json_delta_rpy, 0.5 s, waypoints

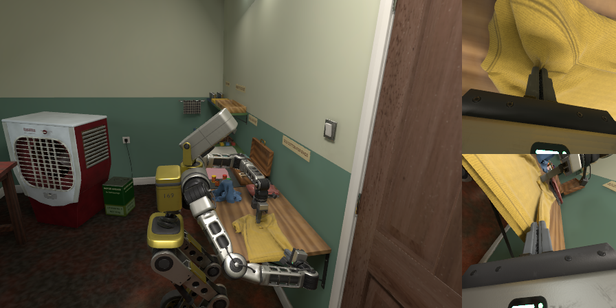R 439 -266 776, -1 98 -17, 29 17 94, 2. L 385 9 778, -6 0 -100, 5 -100 0, 3. Base. Camera -30 -1246 1570, 19 93 -31, 98 -19 3

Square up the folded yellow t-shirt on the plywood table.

{"right": {"position": {"x": -5.5, "y": -0.7, "z": -2.4}, "rotation": {"roll": 0.1, "pitch": 1.6, "yaw": -0.5}}, "left": {"position": {"x": -17.5, "y": -2.7, "z": -4.5}, "rotation": {"roll": 0.0, "pitch": -3.5, "yaw": 13.4}, "grip": 0.00}, "base": {"forward": -0.1, "left": 0.0, "turn_left": 0.0}}
